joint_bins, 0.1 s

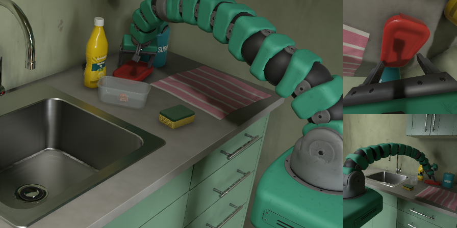R joints -1 25 12 7 -23 15 35, 819 -295 54, 37 -37 -85, 72 69 2, 88. Torso joints 419. Camera -250 1167 797, 47 -76 -45, -81 -57 13

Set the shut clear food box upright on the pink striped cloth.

122 131 130 124 125 133 141 228 128
